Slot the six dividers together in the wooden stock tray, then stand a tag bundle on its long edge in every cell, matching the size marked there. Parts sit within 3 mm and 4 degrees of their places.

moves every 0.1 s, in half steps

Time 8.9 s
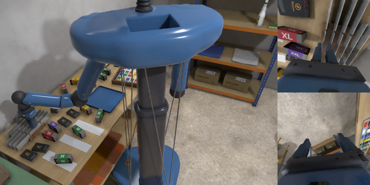C539 R569731598506595532428482567094e553718514 L328748476500600500406500534018e405707489

L503512499
L503522499
L503530499
L501528498
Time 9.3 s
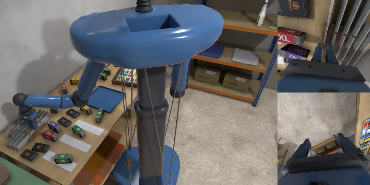C539 R569731598506595532428482567094e553718514 L328753476500600500406500534018e406708490

L501520498
L501510498
hold
L500500500
L500500500500500500482
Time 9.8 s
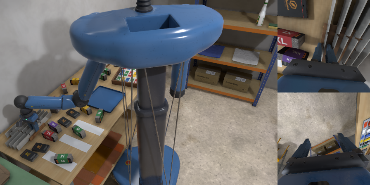C539 R569731598506595532428482567094e553718514 L328756475500600500406500534018e406708490

hold
hold
hold
hold
hold
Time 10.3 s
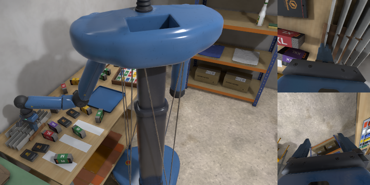C539 R569731598506595532428482567094e553718514 L328756475500600500406500534003e406708489

hold
hold
L500480500
L501458503
L511446515499500502500
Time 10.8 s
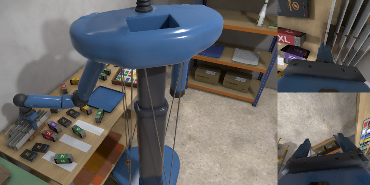C539 R569731598506595532428482567094e553718514 L328752476500600500406500534002e406708489

L524446533500500506500
L540458556499500513500
L558474578500500517500
L570486596502500518500
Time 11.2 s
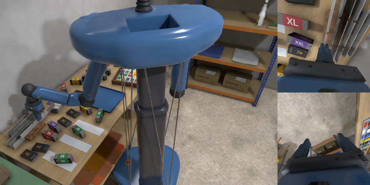C539 R568730598506595532428482567094e553718514 L337742487490600499407491535002e417713494

L579492606503498514500
L585494608505498508500
L587496607509500505500
L588496605509500504500
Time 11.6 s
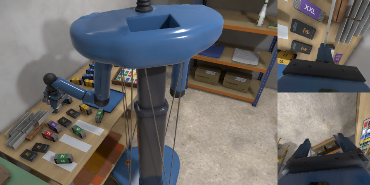C539 R569731598506595532428482567094e553718514 L355740510482598502407482533002e437718498

L590496606510500502500
L592496605511500500500
L593496603511500498500
L595496603512500496500
